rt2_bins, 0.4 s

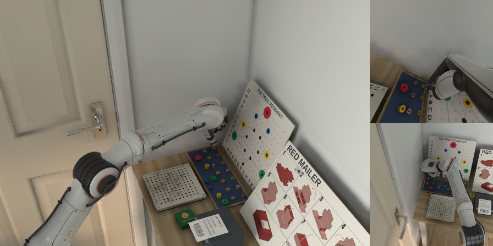R 860 -67 65, 23 -13 -96, 73 68 8, 0, tips 22 55 176, 23 76 178, 9 62 94, -14 58 84, -30 58 76. Base. Camera -246 -789 1169, 63 48 -61, 60 -80 -2

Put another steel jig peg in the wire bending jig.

0 64 117 131 128 128 128 255 128 128 128 128 128 128 128 129 127 128 129 127 128 129 127 128 128 128
